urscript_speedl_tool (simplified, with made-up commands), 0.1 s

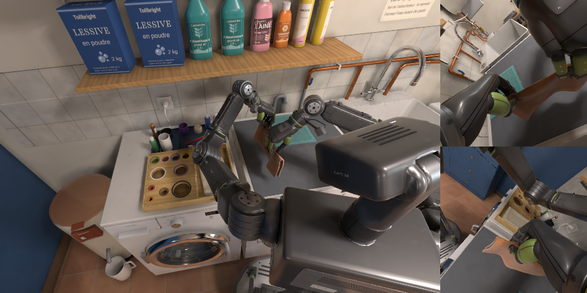R 198 613 556, 0 100 0, -99 0 -16, 0, tips 15 46 121, 18 61 125, 4 59 124, -12 56 122, -28 58 109. L 172 613 714, -1 100 0, -99 -1 -16, 0, tips 16 -46 121, 19 -62 125, 4 -59 124, -13 -55 122, -27 -57 110. Base. Camera 788, -3 72 70, 100 5 0

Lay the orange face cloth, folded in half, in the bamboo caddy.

right: speedl(in_tool([0.004, -0.006, -0.002, 0.00, 0.00, 0.00]), a=5)
right: rq_move(255)
right: set_thumb([0.000, 0.000, 0.000])
right: set_index([0.000, 0.000, 0.000])
right: set_middle([0.000, 0.000, 0.000])
right: set_ring([0.000, 0.000, 0.000])
right: set_little([0.000, 0.000, 0.000])
left: speedl(in_tool([0.005, -0.006, -0.002, 0.00, 0.00, 0.00]), a=5)
left: rq_move(255)
left: set_thumb([0.000, 0.000, 0.000])
left: set_index([0.000, 0.000, 0.000])
left: set_middle([0.000, 0.000, 0.000])
left: set_ring([0.000, 0.000, 0.000])
left: set_little([0.000, 0.000, 0.000])
set_base([-0.092, 0.227, 0.00])
